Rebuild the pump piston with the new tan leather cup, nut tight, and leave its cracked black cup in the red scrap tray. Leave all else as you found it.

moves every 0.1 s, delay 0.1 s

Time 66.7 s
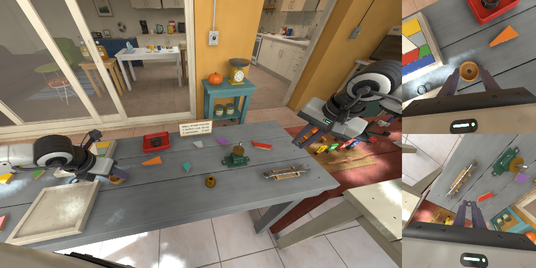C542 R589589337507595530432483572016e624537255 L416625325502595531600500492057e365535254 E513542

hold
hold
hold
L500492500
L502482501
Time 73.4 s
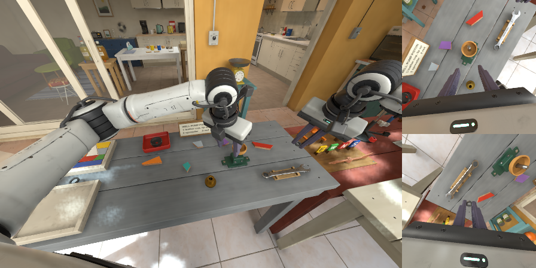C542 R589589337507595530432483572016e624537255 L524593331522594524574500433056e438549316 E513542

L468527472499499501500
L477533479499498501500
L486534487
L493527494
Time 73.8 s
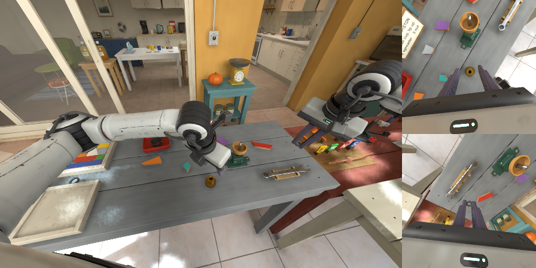C542 R589589337507595530432483572016e624537255 L511605321521595525576500435056e425556313 E513542

L498518498
L500509500500500500500
hold
hold
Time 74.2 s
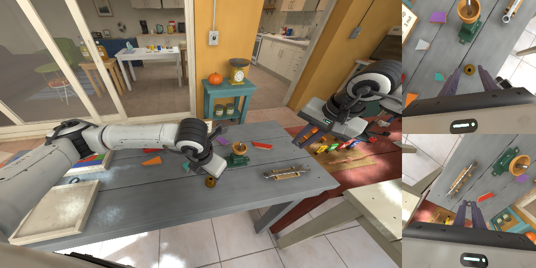C542 R589589337507595530432483572016e624537255 L510612320521595525576500435056e422560312 E513542

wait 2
L499505501500500500492
L499512501
L499517501
L500518500
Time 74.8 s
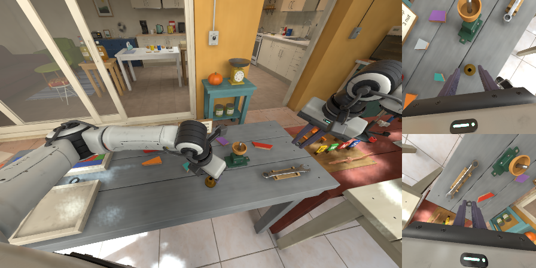C542 R589589337507595530432483572016e624537255 L510614320521595525576500435054e422561311 E513542

L500516500
L500512500
hold
hold
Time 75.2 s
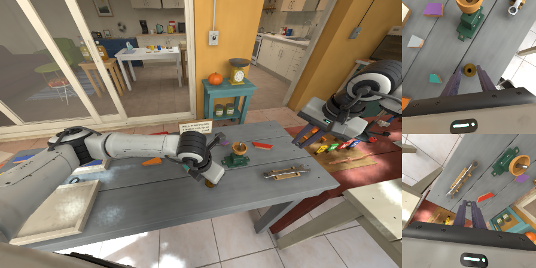C542 R589589337507595530432483572016e624537255 L510621320521595525576500435048e421565310 E513542

L500500500500500500474
hold
hold
hold
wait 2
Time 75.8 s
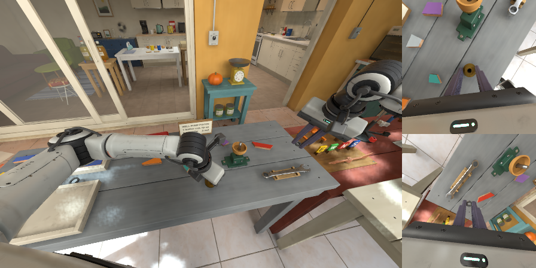C542 R589589337507595530432483572016e624537255 L510622320521595525576500435026e421565310 E513542

hold
L500500500500500500495
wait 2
L500493500
L500484500
L502471501
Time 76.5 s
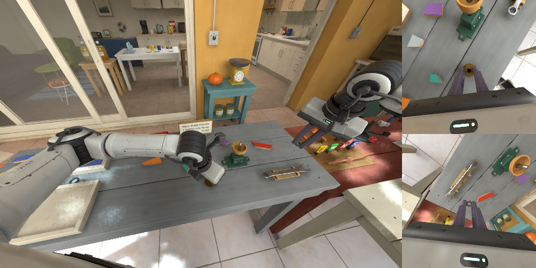C542 R589589337507595530432483572016e624537255 L510621320521595524576500435026e421564310 E513542

L505459503501501500500
L509455507
L513456511500501500500
L519459516
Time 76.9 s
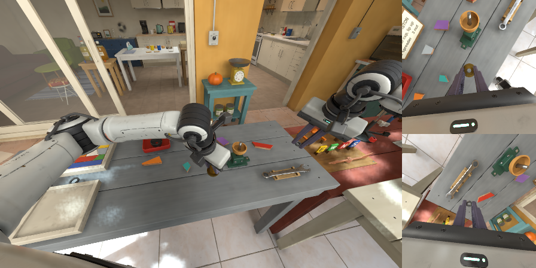C542 R589589337507595530432483572016e624537255 L513602323521595525575500434026e425557313 E513542

L524463521500501500500
L529470525
L532476527501501499500
L534484529501501499500
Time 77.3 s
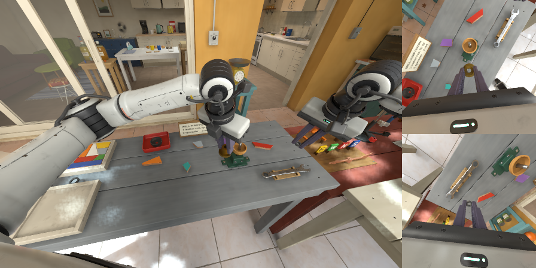C542 R589589337507595530432483572016e624537255 L524587332521595523574500433026e437547316 E513542

L535491530
L530498526501501499500
L523504520
L513508513
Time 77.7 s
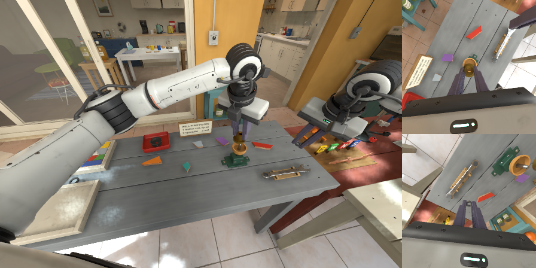C542 R589589337507595530432483572016e624537255 L538584344522595523573500432026e451542316 E513542

L504509505
L500507501
hold
hold
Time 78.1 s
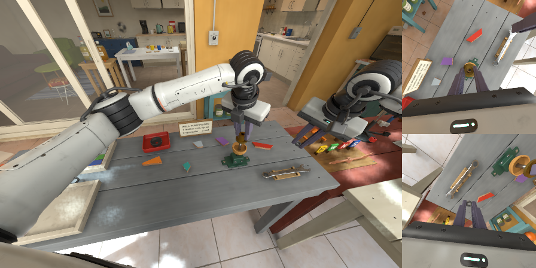C542 R589589337507595530432483572016e624537255 L540587346523594524573500432026e454543316 E513542

hold
hold
L500505500
L500510499
L500514499
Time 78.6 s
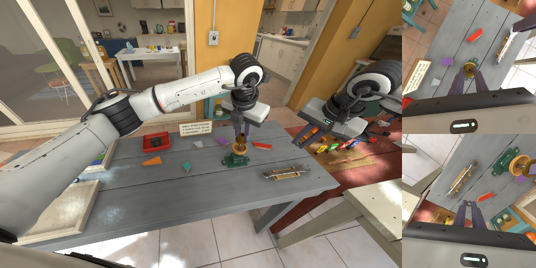C542 R589589337507595530432483572016e624537255 L540589346522594524573500432026e454544316 E513542

L500517500
L500518500
L500517500
L500514500
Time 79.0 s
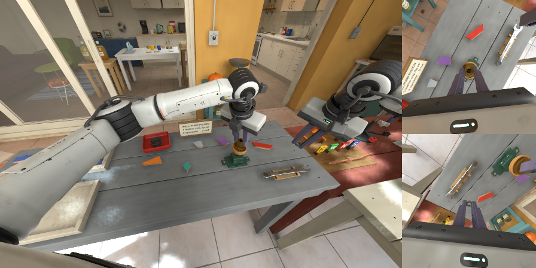C542 R589589337507595530432483572016e624537255 L540596346522594524573500432026e453548316 E513542

L500511500
hold
hold
L500501500500500501518
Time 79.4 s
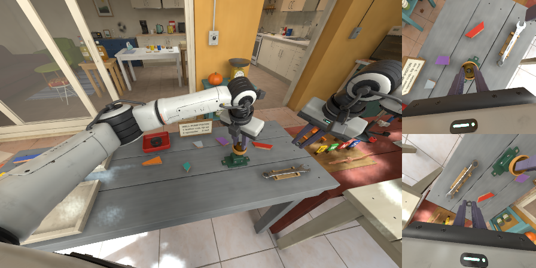C542 R589589337507595530432483572016e624537255 L540601346523594524573500432026e453550315 E513542

hold
hold
hold
hold
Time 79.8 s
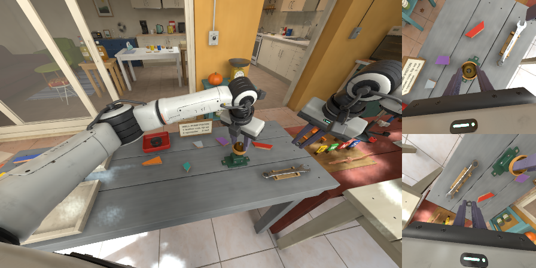C542 R589589337507595530432483572016e624537255 L540601346522595524573500432044e453550315 E513542

hold
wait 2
L500491500
L499482500500500500536
L496478500500499500500
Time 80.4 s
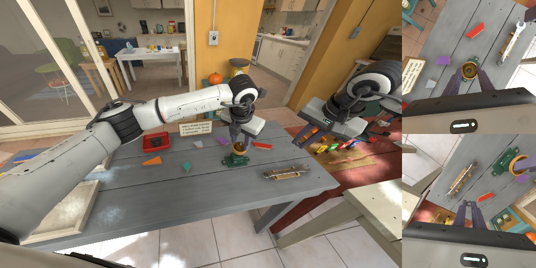C542 R589589337507595530432483572016e624537255 L540598346522595524573501432044e453549315 E513542

L491478500500496500500
L475480500500492500500
R499500500 L459484500499490500500
R492499502499498499500 L449488500499489500500
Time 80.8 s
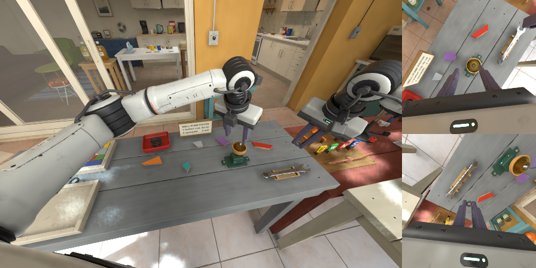C542 R589589337507595530432483572016e624537255 L535590346520595526578501437059e449545316 E513542

R484498503497495499500 L446492500499489501500
R471497506494491498500 L445495500499489501500
R459496508493488498500 L445496500499489501500
R452496509492486499500 L444497500499489501500
